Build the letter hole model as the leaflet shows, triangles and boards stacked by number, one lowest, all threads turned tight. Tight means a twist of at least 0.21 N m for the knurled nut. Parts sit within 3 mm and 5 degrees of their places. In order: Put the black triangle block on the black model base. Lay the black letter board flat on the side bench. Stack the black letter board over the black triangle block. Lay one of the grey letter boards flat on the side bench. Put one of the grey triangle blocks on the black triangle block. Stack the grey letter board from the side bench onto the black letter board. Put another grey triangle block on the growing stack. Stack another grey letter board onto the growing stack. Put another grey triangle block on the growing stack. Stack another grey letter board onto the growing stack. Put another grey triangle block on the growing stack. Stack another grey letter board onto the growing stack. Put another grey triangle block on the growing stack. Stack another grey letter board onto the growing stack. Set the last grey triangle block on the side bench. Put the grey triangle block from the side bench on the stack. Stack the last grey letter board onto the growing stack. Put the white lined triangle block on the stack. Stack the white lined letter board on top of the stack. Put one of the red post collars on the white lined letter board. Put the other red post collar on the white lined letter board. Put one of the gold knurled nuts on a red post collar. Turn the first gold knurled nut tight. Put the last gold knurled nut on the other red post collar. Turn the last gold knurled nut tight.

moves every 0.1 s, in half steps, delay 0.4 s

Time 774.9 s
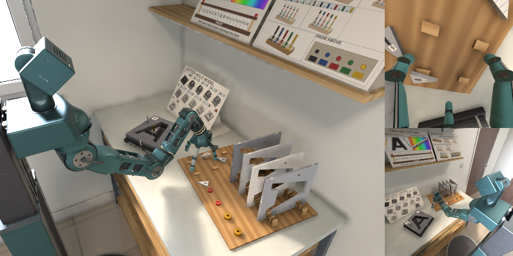C533 R503707505489599498402489483148t500416653i573542652m427542652e453688469

hold
hold
hold
hold
hold
Rt500501500
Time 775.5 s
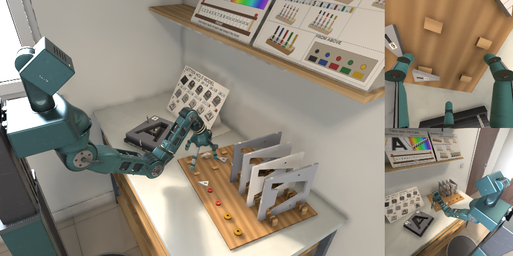C533 R503707505489599499402489483148t500415653i573542652m427542652e453688469

hold
R500496496
R499492493499502497500
R504486495
R510480502500500500500
R521484507
R531494509
R537500511
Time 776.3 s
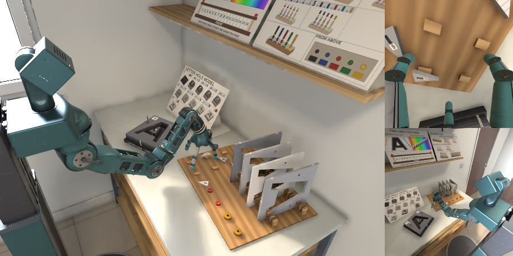C533 R503706504490600498402490484148t500416653i573542652m427542652e453688470

R538502512
R540502513
R538502512
R527504509
R511510505
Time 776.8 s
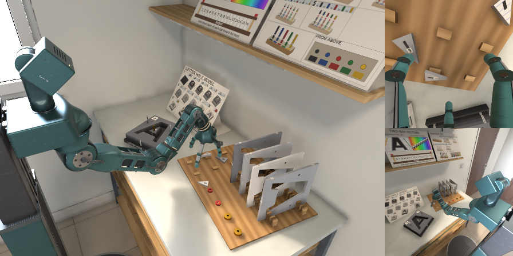C533 R511703507490599498402490483148t500416653i573542652m427542652e458681471

R502514501
R498514499
R496510494
R492506488
R489502485
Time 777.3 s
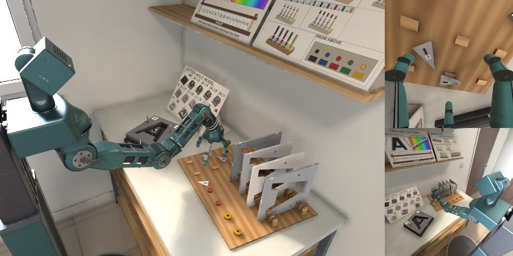C533 R517705509490599498402489483148t500416653i573542652m427542652e460678471

R488500482
R488500482
R490500483
R490500483
R488498482
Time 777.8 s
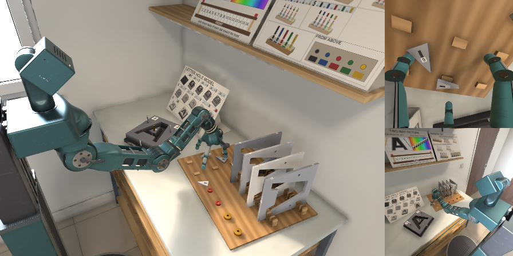C533 R516707507490600499402490483148t500416653i573542652m427542652e459681470

R494494489
R501490498
R510478507
R515464511
R519452512
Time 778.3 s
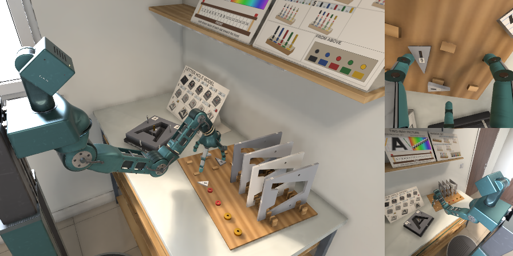C533 R513707502490600499402490484148t500416653i573542652m427542652e457685467

R521452511
R515466506
R506486502
hold
hold
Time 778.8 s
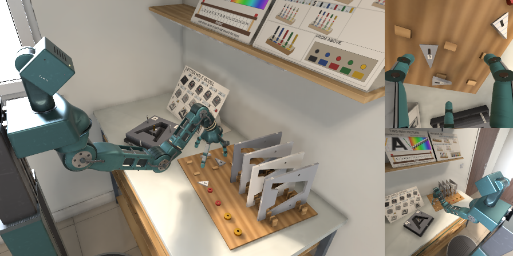C533 R516699503490599498402490483148t500416653i573542652m427542652e461679470

R502484501t500504500i496497500m504498500
R502468501t500509500i491495500m509495500
R500454500t500511500i489494500m511494500
R498452499t500510500i489494500m510494500
R500458500t500507500i489494500m510494500
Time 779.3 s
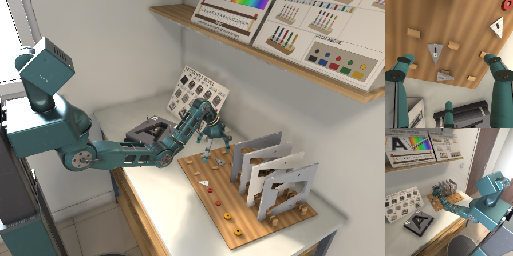C533 R518695504490599498402490483148t500416653i573542652m427542652e463675471

R500472500t500505500i489494500m510494500
R500484500t500505500i489494500m510494500
R500494500t500506500i489494500m510494500
Rt500508499i489494500m510494500
Rt500509499i489494500m510494500
